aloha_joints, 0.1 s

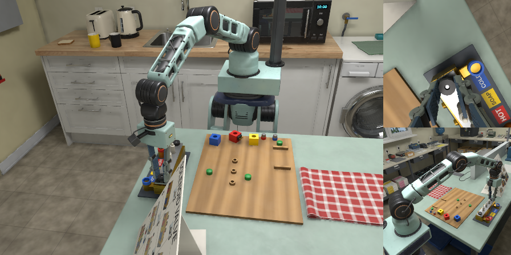R joints 19 61 8 54 -8 65 1, 674 -174 84, 1 -1 -100, -22 -98 0, 27. Torso joints 418. Base. Camera 1386 148 709, -82 -25 -51, -26 96 -5
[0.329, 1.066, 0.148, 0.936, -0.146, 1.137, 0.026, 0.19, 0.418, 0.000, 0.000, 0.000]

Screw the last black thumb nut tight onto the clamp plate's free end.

[0.286, 1.064, 0.049, 0.933, -0.042, 1.138, 0.492, 0.00, 0.418, 0.000, 0.000, 0.000]
